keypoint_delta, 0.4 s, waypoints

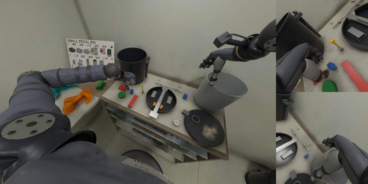R 304 264 320, 0 100 0, 12 0 99, 96, tips 15 -12 123, 21 106 124, 4 106 125, -13 107 122, -28 104 102. L -50 462 428, -1 100 3, -56 2 -83, 22, tips 15 -21 124, 15 -72 126, 7 -43 74, -10 -40 66, -21 -39 59. Base. Camera 546, 0 77 63, 100 0 0

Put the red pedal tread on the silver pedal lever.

R500500500 L486502501493500529510498498t500501500i500500500m500500500r500499500l501500499 B500500500
